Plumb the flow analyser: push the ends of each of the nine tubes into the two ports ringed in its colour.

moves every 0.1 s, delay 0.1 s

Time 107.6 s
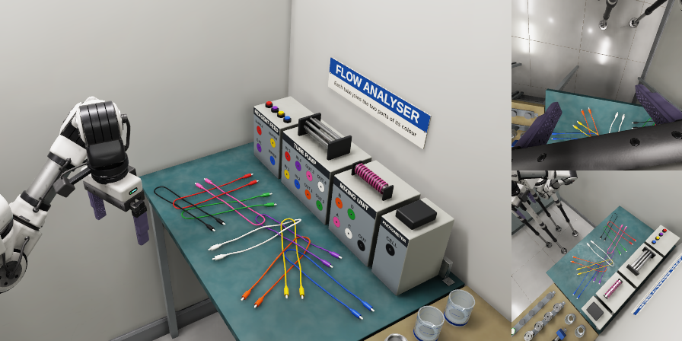C536 R435666430500600499420501559110e401651502

hold
B504501496
B513502484
B526504468
B538505452
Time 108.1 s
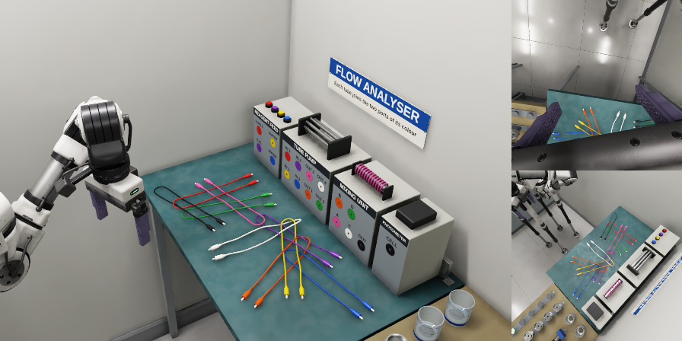C536 R437666430501600499421501562110e403651503

B548506441
B555507433
B558507429
B558507429
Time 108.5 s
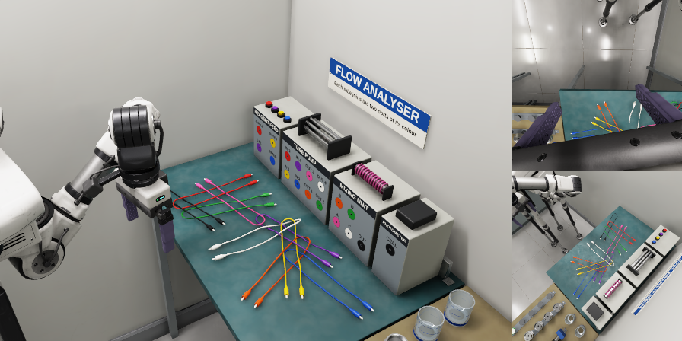C536 R451666427500600499433501574110e428651504

B553506434
B546506443
B536505455
B524504470
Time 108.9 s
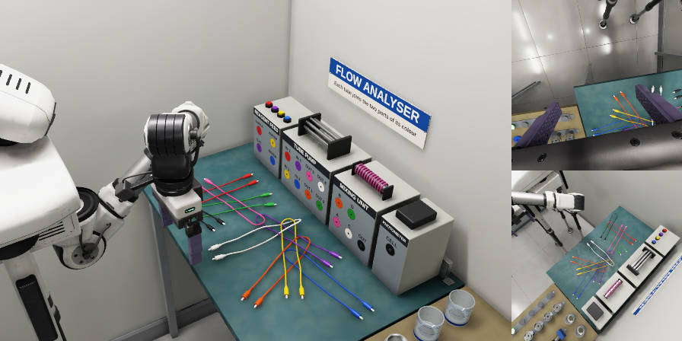C536 R465666421500600499448501585110e458651501

B510501487
hold
hold
hold
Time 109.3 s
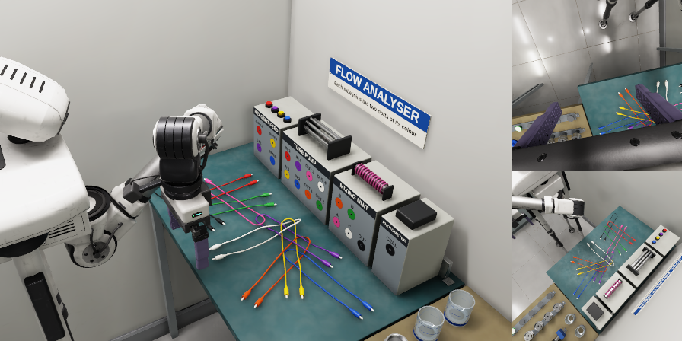C536 R468666419500600499451501587110e466651499

hold
hold
hold
hold
hold
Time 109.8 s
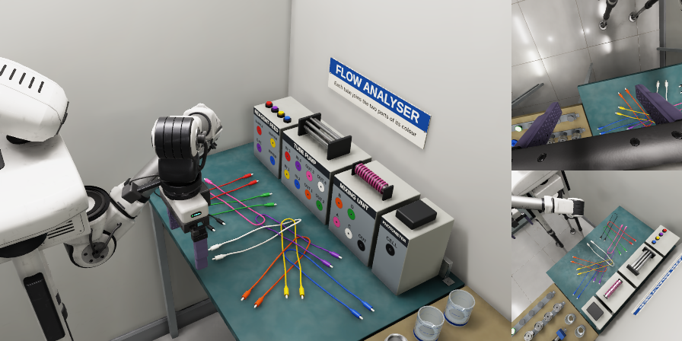C536 R468666419500600499451501587110e466651499

R503507514499492502495
R507514529497484504488
R511522544496476505500
R513526552495472506481
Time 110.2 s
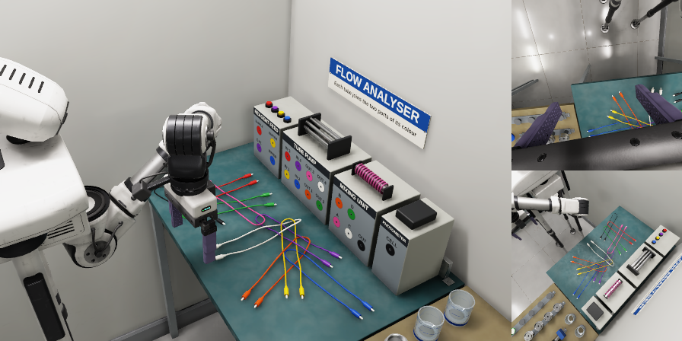C536 R470670427497600496438501579107e465654505

R513528556494469506500
R514528557493469505492
R514528557492469504500
R514527556492470504493e450531550
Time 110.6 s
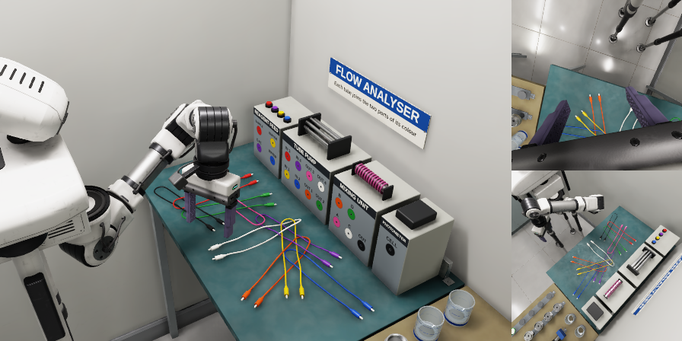C536 R475681450493599484411501545083e454667529

R514527556492470503500e435516543
R514527557492470502493e432515536
R514528557492469500500e439525530
R514528558492469499493e446533524
